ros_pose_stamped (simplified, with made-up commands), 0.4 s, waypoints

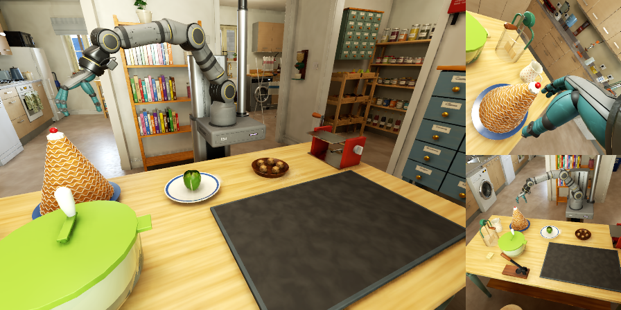R 276 -529 302, 0 0 -100, 26 -97 0, 70, tips 12 -3 105, 18 80 106, 3 80 105. Base. Camera 1023 -360 433, -84 36 -41, 39 92 -1
pose: {position: {x: 0.2764, y: -0.5290, z: 0.3022}, orientation: {x: 0.992, y: 0.129, z: 0.001, w: 0.002}}
gripper: {position: 0.0702}
thumb: {thumb_x: 0.0122, thumb_y: -0.0026, thumb_z: 0.1049}
index: {index_x: 0.0180, index_y: 0.0800, index_z: 0.1057}
middle: {middle_x: 0.0032, middle_y: 0.0805, middle_z: 0.1055}
base: {forward: 0.0000, left: 0.0000, turn_left: 0.000}

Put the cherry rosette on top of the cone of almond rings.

pose: {position: {x: 0.2618, y: -0.4926, z: 0.2999}, orientation: {x: 0.992, y: 0.129, z: 0.003, w: -0.003}}
gripper: {position: 0.0703}
thumb: {thumb_x: 0.0123, thumb_y: -0.0025, thumb_z: 0.1050}
index: {index_x: 0.0181, index_y: 0.0802, index_z: 0.1057}
middle: {middle_x: 0.0032, middle_y: 0.0811, middle_z: 0.1054}
base: {forward: 0.0001, left: -0.0002, turn_left: 0.000}
